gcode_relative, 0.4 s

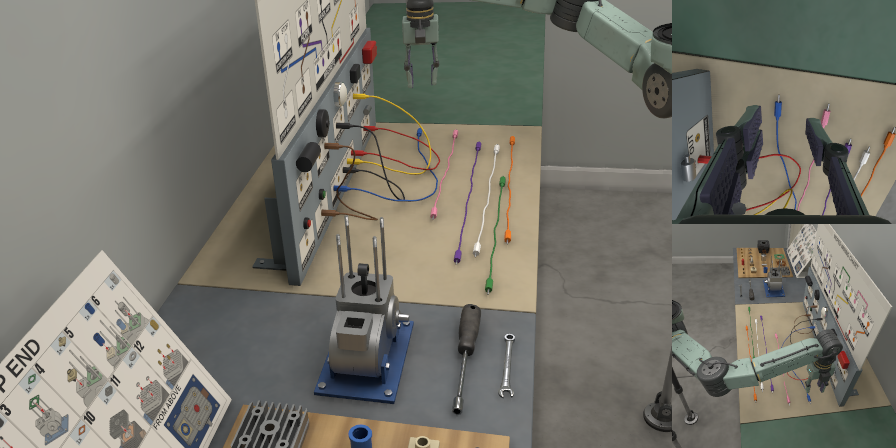R 770 -269 142, -1 0 -100, -99 -13 1, 44. Base. Camera 513 1501 812, 24 -82 -52, -97 -23 -8

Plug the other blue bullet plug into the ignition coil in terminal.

G91 G1 X6.1 Y-1.6 Z-1.5 A0.4 B0.2 C-0.6 S43.7
